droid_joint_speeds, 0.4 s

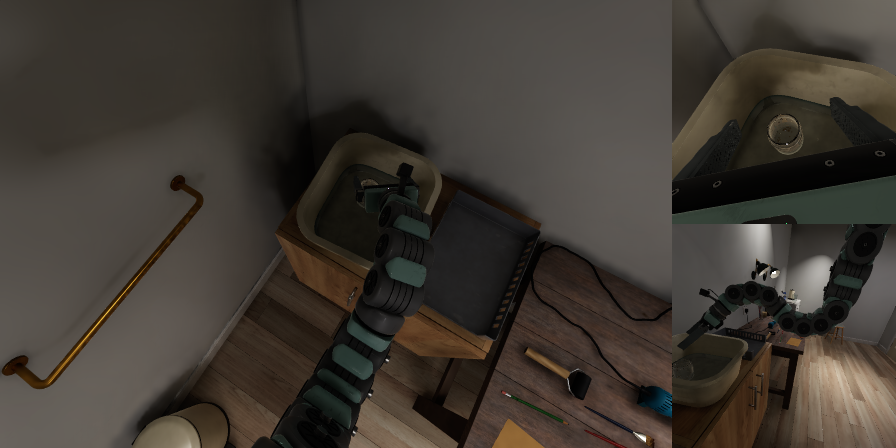R joints 1 2 0 30 26 -29 153, 674 138 995, 61 43 -67, 57 -82 0, 110. Torso joints 506. Base. Camera 268 28 1728, 31 18 -93, 51 -86 0

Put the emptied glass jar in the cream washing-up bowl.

[0.04, 0.00, -0.02, 0.03, 0.00, -0.04, 0.01, 0.00, 0.000, 0.000, 0.000, 0.000]
